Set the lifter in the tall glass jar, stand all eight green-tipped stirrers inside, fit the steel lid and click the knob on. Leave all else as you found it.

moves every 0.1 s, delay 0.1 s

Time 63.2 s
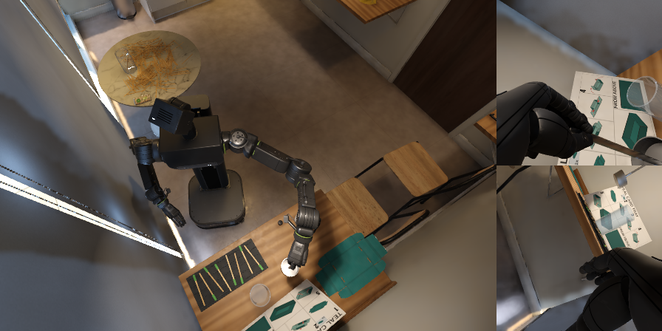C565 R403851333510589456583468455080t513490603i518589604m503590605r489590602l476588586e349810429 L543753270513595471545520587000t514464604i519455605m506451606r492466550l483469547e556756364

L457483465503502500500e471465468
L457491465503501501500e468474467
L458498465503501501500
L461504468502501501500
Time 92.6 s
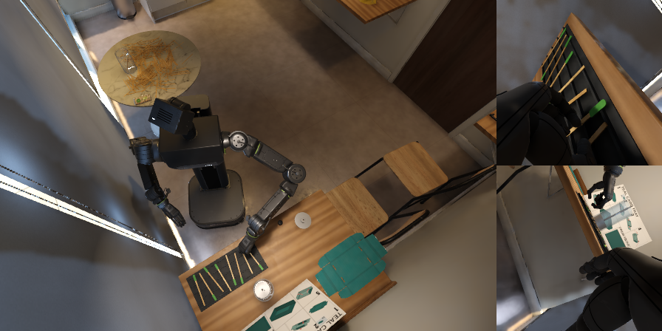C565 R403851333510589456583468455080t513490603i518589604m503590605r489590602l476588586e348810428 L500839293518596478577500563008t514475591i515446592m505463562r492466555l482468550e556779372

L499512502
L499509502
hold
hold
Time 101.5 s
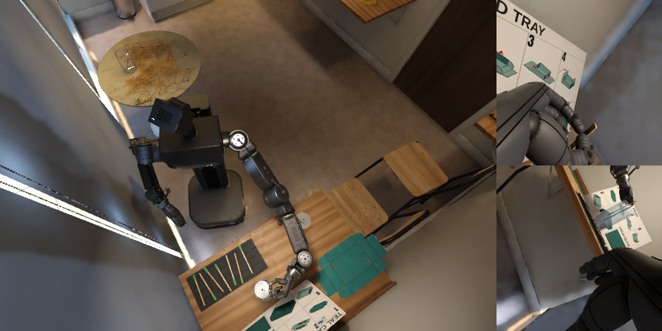C565 R403851333510589456583468455080t513490603i518589604m503590605r489590602l476588586e348810429 L523792245403519483483501599000t515470591i516455593m505463557r492465550l482466546e533778344

L498448510491511482500t500507500i499491499m500500502r500500502l500501502
L491449516490512480500t500507500i499490499m500500504r500501503e519476508
L485454522490512479500t500504500m500500504l500501503
L478463531490512480500m500500503r500501502l501501502
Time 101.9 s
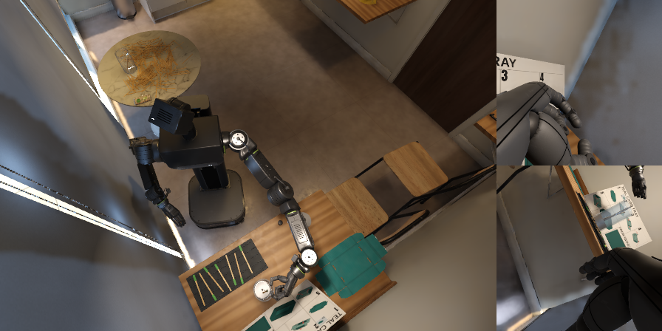C565 R403851333510589456583468455080t513490603i518589604m503590605r489590602l476588586e348810429 L522777249407536491496513599010t514477591i515446592m505464560r492466553l482467547e537771345

L473472537490512480500m500500502r500500502l501500502
L470481542490513480500
L468488544490513480500l500500501
L468493545490513480500r500500501
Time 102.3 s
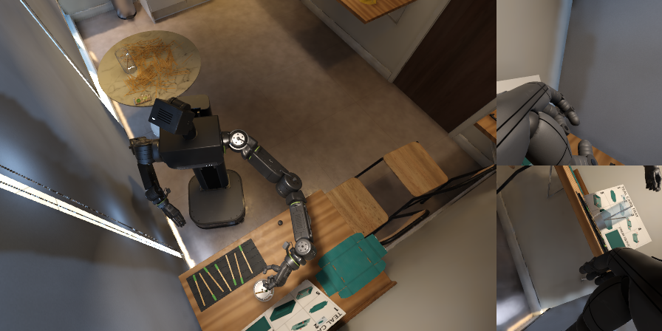C565 R403851333510589456583468455080t513490603i518589604m503590605r489590602l476588586e348810429 L515769260417556498512522597011t514477591i515444592m505464562r492466555l482467550e547769354

L467499545490513480500e520496527
L468506544490513479500e518495526
L469514542490513479500
L472523538490513480500
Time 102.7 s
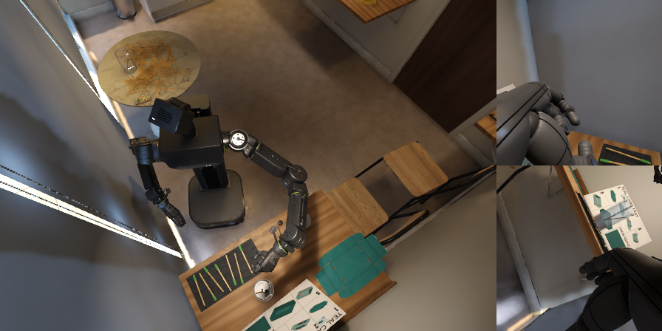C565 R403851333510589456583468455080t513490603i518589604m503590605r489590602l476588586e348810428 L504771275434575501533528590011t514477591i515444592m505464562r492466555l482467550e555768364

L475531534490513480500
L479538528490513480500
L482543523490513480500
L486547518490513479500
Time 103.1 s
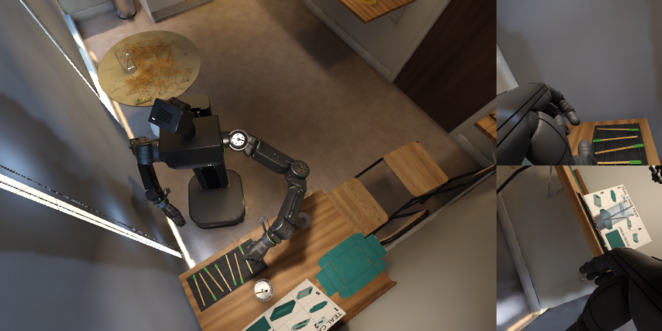C565 R403851333510589456583468455080t513490603i518589604m503590605r489590602l476588586e348810428 L497782284452588499551528581011t514477591i515444592m505464562r492466555l482467550e558769369

L489549514490513479500
L491550511490513479500
L492550508490513480500e498508500
L493552507490513479500
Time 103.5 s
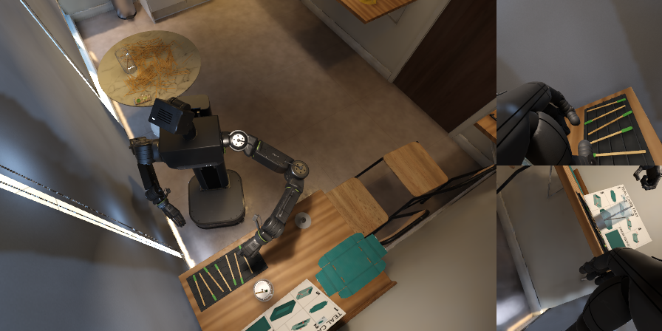C565 R403851333510589456583468455080t513490603i518589604m503590605r489590602l476588586e348810428 L495796288470595495566524571011t514477591i515444592m505464562r492466555l482467550e557772370

L494552506490513479500
L495552507490512479500
L495552506490512480500
L495551506490512480500
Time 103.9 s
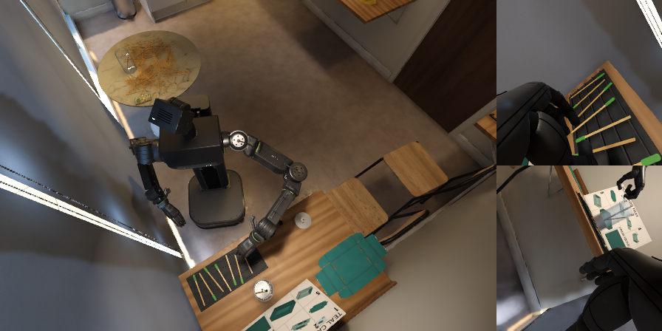C565 R403851333510589456583468455080t513490603i518589604m503590605r489590602l476588586e348810428 L494815289494599486581513558011t514477591i515444592m505464562r492466555l482467550e556776370

L495550506490512480500
L496546505492510483500
L496540505494508487500
L498527503496505492500
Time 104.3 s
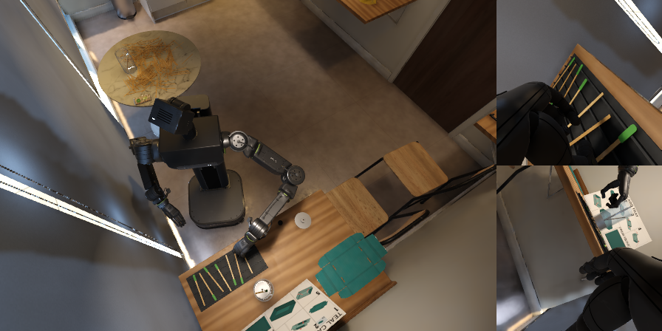C565 R403851333510589456583468455080t513490603i518589604m503590605r489590602l476588586e348810428 L494829290509597477588503548011t514477591i515444592m505464562r492466555l482467550e554780369

L499515502
hold
hold
L499500501
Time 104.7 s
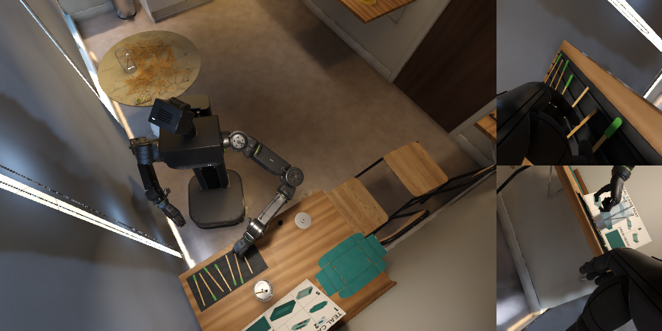C565 R403851333510589456583468455080t513490603i518589604m503590605r489590602l476588586e348810428 L493834290513596475589499545011t514477591i515444592m505464562r492466555l482467550e553782369

hold
L500501501
L500506501
L500512501
L499516501
L499518502
